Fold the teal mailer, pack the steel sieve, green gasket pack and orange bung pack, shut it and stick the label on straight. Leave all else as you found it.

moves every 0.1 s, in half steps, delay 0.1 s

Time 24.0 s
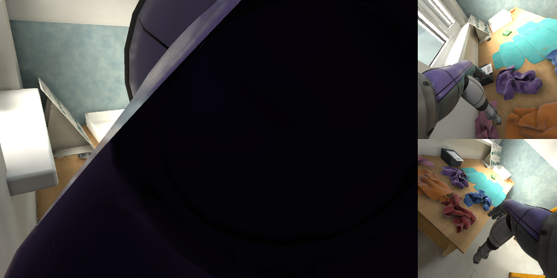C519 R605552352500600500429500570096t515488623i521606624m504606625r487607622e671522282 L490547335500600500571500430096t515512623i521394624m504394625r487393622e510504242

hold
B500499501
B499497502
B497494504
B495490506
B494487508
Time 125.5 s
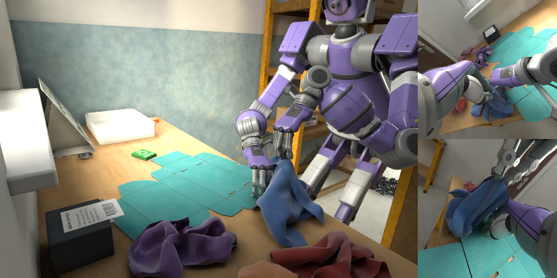C519 R541600419502594466507466406000t513550621i522546624m504551624r487551622e554567530 L553570425500600500574500567000t514463624i520449625m510446628r487453621e629561412

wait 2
L500496498
L503512491
L507532481
L508542474e539502488
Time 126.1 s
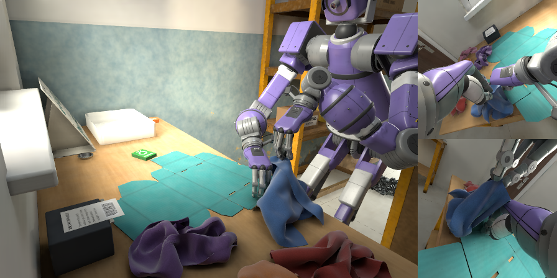C519 R541600419502594466507466406000t513550621i522546624m504551624r487551622e554567530 L554572424500600500574500567000t514462624i520449625m509446628r487453621e632562412

L506546471
L503544465
L502544459
L499542454
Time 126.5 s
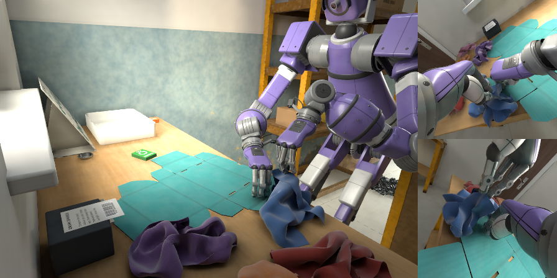C519 R541600419502594466507466406000t513550621i522547624m504551624r487551622e554567530 L555581418500600500574500567000t514462624i520449625m509446628r487453621e640562410

L497540456
L497534464
L496530472
L497524480
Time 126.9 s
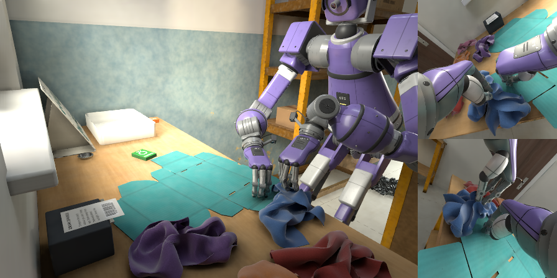C519 R541600419502594466507466406000t513550621i522547624m504551624r487551622e554567530 L555589410500600501574500567000t514462624i520449625m509446628r487453621e644562409

L500522484t505472487m495513493
Lt503481492i500510495m495508495r500495501
L497506496t502499499i501493500m497496497r500489501
Lt502512501i500485501m500487499r499480501
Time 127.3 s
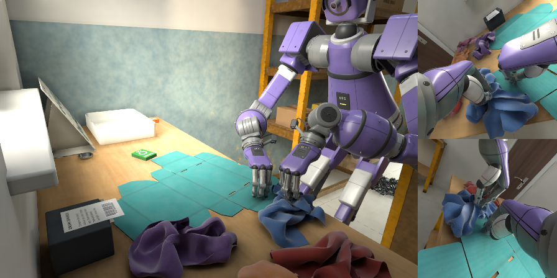C519 R541600419502594466507466406000t513550621i522547624m504551624r487551622e554567530 L555592408500600500574500568000t514462623i521448625m503446627r488452621e646562409

Lt501515501i499485500m501488499r500484500
Li500488500m500488500r501492499
Lt500505500i500495499m500495499r501495500
hold
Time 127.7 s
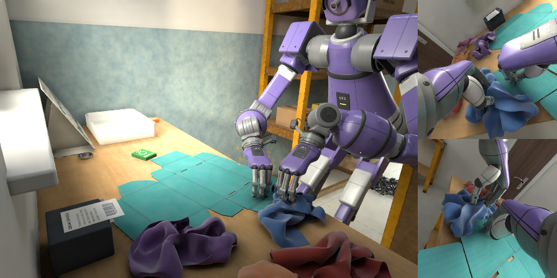C519 R541600419502594466507466406000t513550621i522547624m504551624r487551622e554567530 L555592408500600500574500568028t515475624i521432625m504432625r488434621e646562409

hold
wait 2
Lt500497500r500504500
Lt500493499i500503500m500501500
L500500498500502500500
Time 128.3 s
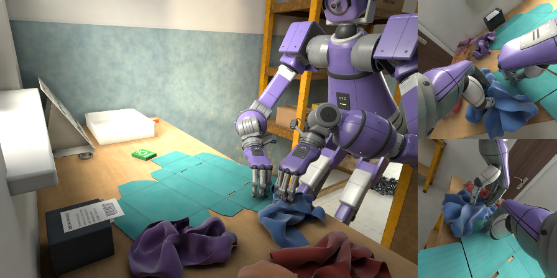C519 R541600419502594466507466406000t513550621i522547624m504551624r487551622e554567530 L555592408500600500574500568027t515474624i521431625m504431625r488433622e645562409

L500498500500504500500
L503492506500510500500t500500501i500500499r500499500
L508482511500518500500t500505501i500497500m500498500r500496500
L513474516500524500500t500507501i500496500r500494500
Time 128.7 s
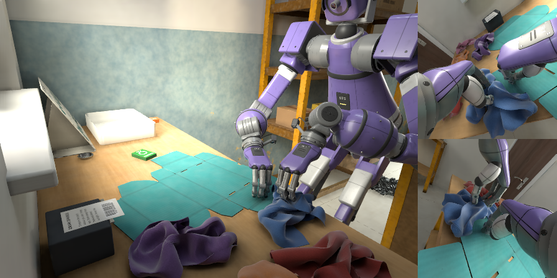C519 R541600419502594466507466406000t513550621i522547624m504551624r487551622e554567530 L556591409499600500577500563021t515469624i521434624m504432625r488435622e647561408

L514468522500530498500t500507500i500496501m500498500
L516464526500536498500t500504500m500498500
L516462524500536500500
L510476515502524500500
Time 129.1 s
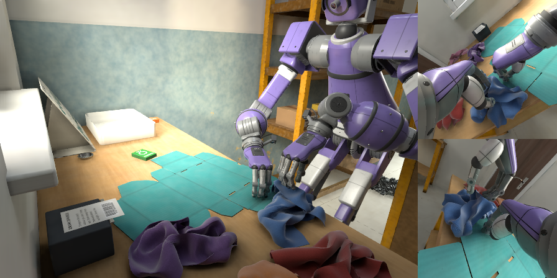C519 R541600419502594466507465406000t513550621i522547624m504551624r487551622e554567530 L560583414500600499590500544032t515476624i521429625m504430625r488429622e651557403

L503492504
hold
hold
hold
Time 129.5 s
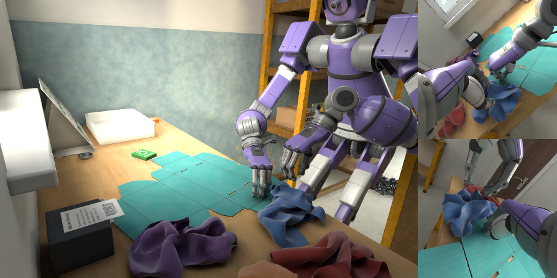C519 R541600419502594466507466406000t513550621i522547624m504551624r487551622e554567530 L561581416500600500593500537032t515477624i521429625m504429625r488429622e652556402

hold
L495504497
L495504495
hold
L497502496
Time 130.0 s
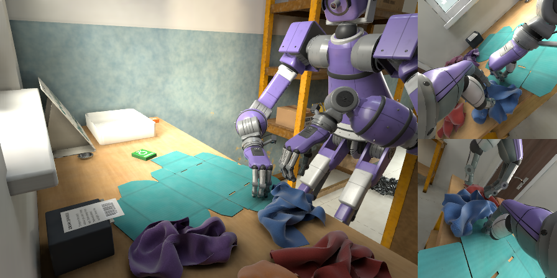C519 R541600419502594466507466406000t513550621i522547624m504551624r487551622e554567530 L560581415500600500593500537032t515477624i521429625m504429625r488429622e652556402

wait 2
L493510523e489506506
L489518546
L487524550
L488528542
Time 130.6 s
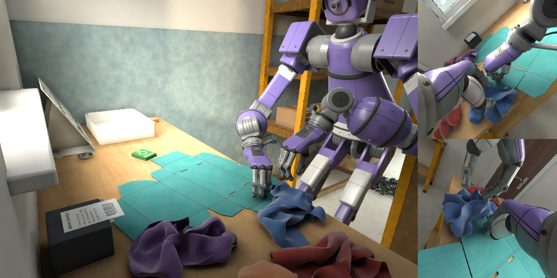C519 R541600419502594466507466406000t513550621i522547624m504551624r487551622e554568530 L559583422500600500593500537032t515477624i521429625m504429625r488429622e648559405

L492530528
L494534515
L493538507
L492540501m501499501
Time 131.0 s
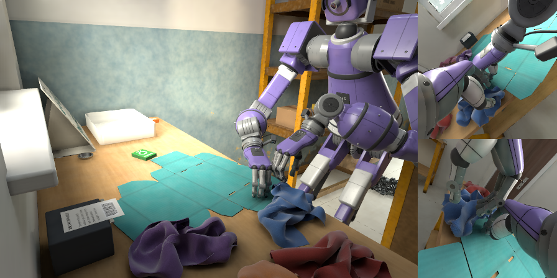C519 R541600419502594465507465406000t513551621i522547624m504551624r487551622e554567530 L558589427500600500593500538032t515477624i521429625m504430625r488429622e648562409

R503548508 L493544497
L495544497
L495530495
L497516496m500498500
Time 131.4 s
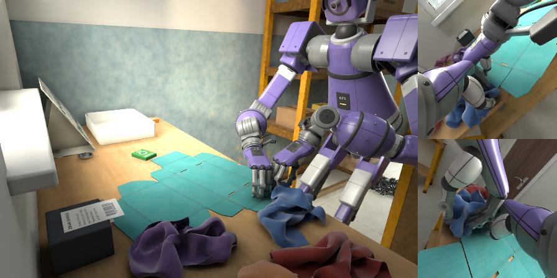C519 R541600419502594466507465406000t513551621i522547624m504551624r487551622e554567529 L557597428499600500593501537032t515477624i521430625m505430626r488429622e650564411

Lm499498500
Lt500496500i501504500m499505500r500505500
hold
Lt500496500i500504500m500505500r500505500
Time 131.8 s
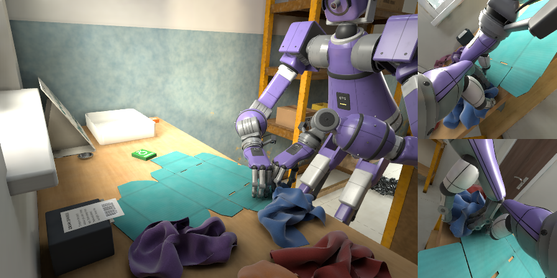C519 R541600419502594466507466406000t513550621i522546624m504551624r487551622e554567529 L557598427499600499593501537028t515475624i521431625m504433625r488432622e650564411

Lt500497500i500505500m500505500r500505500
Lt500497500m500505500r500505500
Lt500497500i500505500m500505500r500505500
Lt500496500i500506500m500506500r499505500
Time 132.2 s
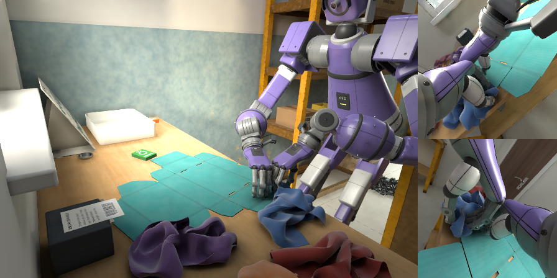C519 R541600419502594466507465406000t513551621i522547624m504551624r487551622e554567529 L557598427499600500593501537020t515471624i521434626m504439626r488438622e650564411

Li500506500m500506500r499505500
Lt500496500i500507499m500506499r500505500
Lt500496500i501508499m500506499r500505500
Lt499496500i501508499m500506499r500506500
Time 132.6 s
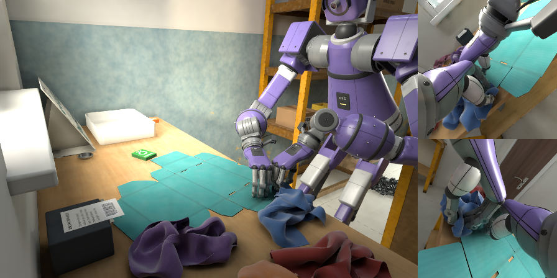C519 R541600419502594465507465406000t513551621i522547624m504551624r487551622e554567530 L557598427499600500593501537011t516468624i521438626m504445626r487444622e650564411

Lt499495500i500502499m500505500r500506500
Lt500495500m500506500r500506500
Lt500494500m500506500
Lt500493500
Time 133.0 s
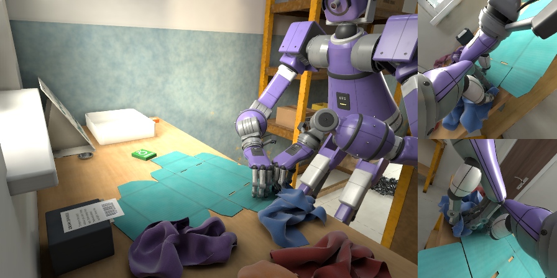C519 R541600419502594465507465406000t513551621i522547624m504551624r487551622e554567530 L557598427499600500593501537006t515465625i521439626m503449627r487451622e650564411

Lt500492499m501502498
Lm501504498
Lt501484494i500509497m501507496
Lt503473489i499516495m501511495
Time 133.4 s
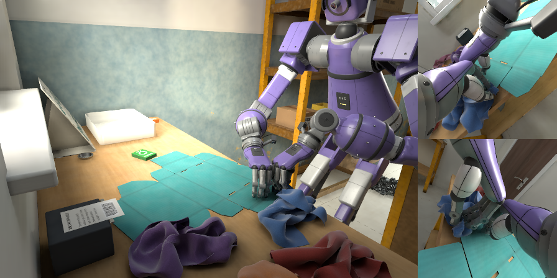C519 R541600419502594465507465406000t513551621i522547624m504551624r487551622e554567530 L557598427499600500593501537003t515462626i521438626m504449627r487452622e650564411

Lt504467483i499520492m501513493
Lt504468484
hold
Li499517493
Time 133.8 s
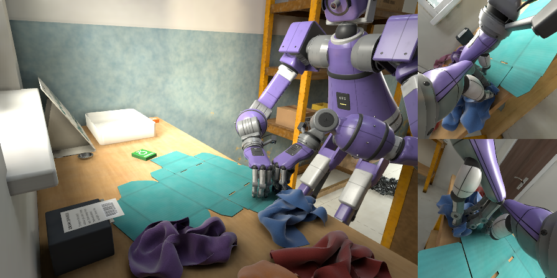C519 R541600419502594466507465406000t513551621i522546624m504551624r487551622e554567530 L557598427500600499593501538000t518459625i521441625m508449627r487452622e650564411

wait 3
L501504504
L501500508
L503498510
L503496510
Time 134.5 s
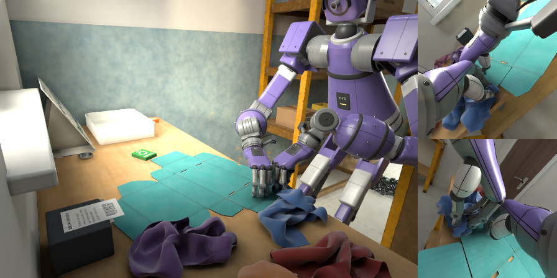C519 R541600419502594466507465406000t513550621i522546624m504551624r487551622e554567530 L557597428500600499593500538000t518459625i521441625m508449627r487452622e650564411

L503496510
L504496512
L506496511
L506494511
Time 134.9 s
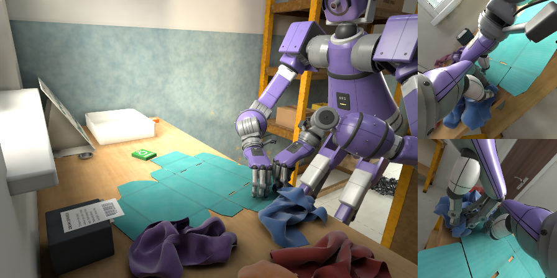C519 R541600419502594466507466406000t513550621i522546624m504551624r487551622e554567530 L558596429500600499593500538000t518459625i521440626m508448627r487452622e650564411

L506494513
L506494513
L506492513
L508492515
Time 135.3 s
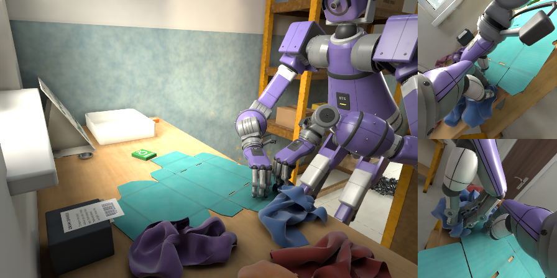C519 R541600419502594466507466406000t513550621i522546624m504551624r487551622e554567530 L559595430500600499592501538000t520458624i520439626m508448627r487452622e650564412

L508494515
L510494515
L510494515
L510494513t498472485
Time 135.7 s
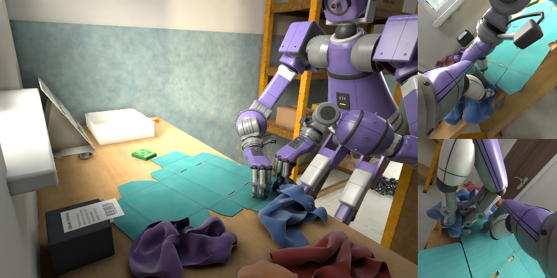C519 R541600419502594466507466406000t513550621i522546624m504551624r487551622e554567530 L560594432499600499593501538000t521456624i520440626m508448628r487451623e650565412

L510496513
L510494515
L508494513r502506497
L508494511t498474486
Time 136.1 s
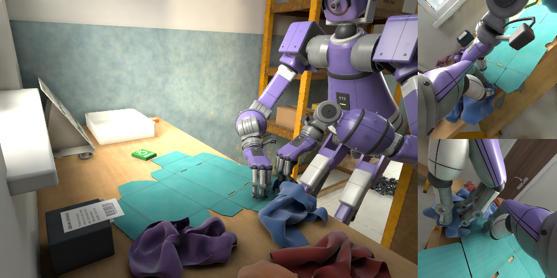C519 R541600419502594466507466406000t513550621i522546624m504551624r487551622e554568530 L561593434500600499593501538000t521455623i521438626m508447628r487450623e651565413

hold
hold
hold
hold
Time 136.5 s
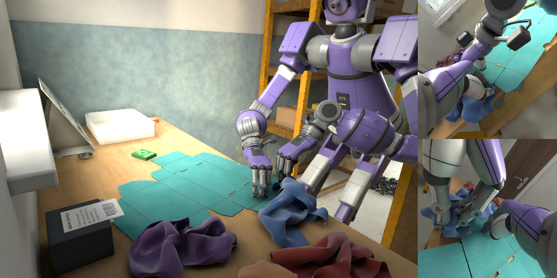C519 R541600419502594466507466406000t513550621i522546624m504551624r487551622e554567530 L562593434500600499593501538000t522455623i521438626m508447628r488451623e651565413

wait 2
L505496507
L507494509
L508492511
L510492513e499496496
L510492515
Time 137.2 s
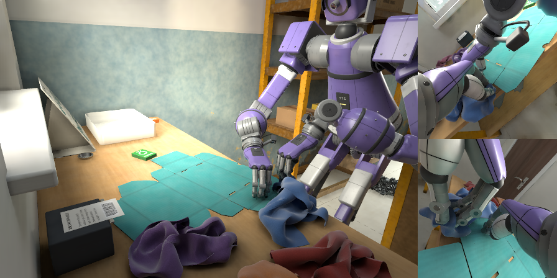C519 R541600419503594466507466406000t513550621i522546624m504551624r487551622e554568530 L562593434500600499593501538000t522454623i521438626m508447628r488450623e651565412

L510492513
L510492515
L510490515
R499546508 L511490517
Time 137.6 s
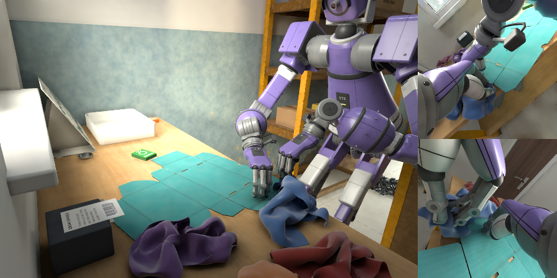C519 R542600419503594466507466406000t513550621i522546624m504550624r487551622e554568530 L563592435500600499593501538000t522453623i521438626m509446629r488450623e651565412

L513490516
L513490516
R497546509 L513490516
L511490517
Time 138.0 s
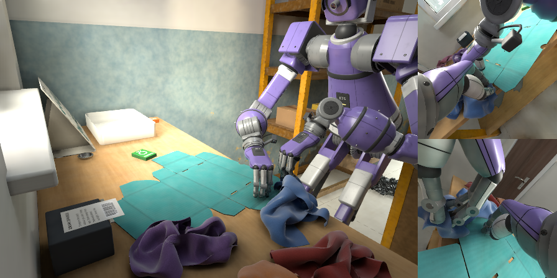C519 R542600420503594466507466406000t513550621i522546623m504550624r487551622e554568530 L564592436500600499592501538000t522452623i521437627m509445629r488449623e651565413

L511488517
L500500498500500500500t497477487
L496500499502500500500r501508496
hold
